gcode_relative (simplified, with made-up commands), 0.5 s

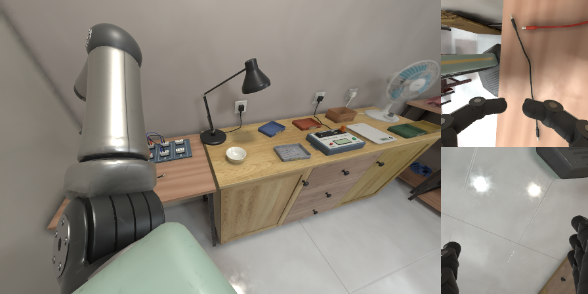R 322 -411 -5, 0 0 -100, 0 100 0, 126, tips 0 -75 145, 23 74 147, 0 74 147, -23 74 147. L 112 675 137, -35 -42 -84, 40 74 -54, 16, tips 0 18 129, 23 -103 129, 0 -16 130, -23 -101 131. Base. Head 45 38. Camera 113 62 551, 56 56 -62, 71 -71 0

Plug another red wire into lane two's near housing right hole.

T2 G91 G1 X-65.7 Y6.9 Z-40.2 A15.1 B23.9 C47.3 S16.1
